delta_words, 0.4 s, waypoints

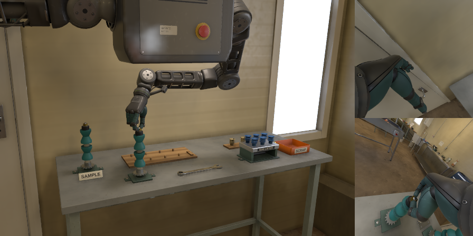R -147 315 1099, -2 100 -8, -30 -8 -95, 5, tips 18 32 106, 18 61 108, 6 43 66, -10 40 58. L -611 -89 1172, 0 100 0, 41 0 -91, 96, tips 15 12 123, 21 -106 124, 4 -106 125, -13 -107 122. Base. Camera 509, 0 23 97, 100 -1 0

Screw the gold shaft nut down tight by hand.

R right 2 down 1 away 3 tipaway 1 cw 49 close 5t500506497i502491496m500501497r500501499 L right 0 tipaway 0 B500500500
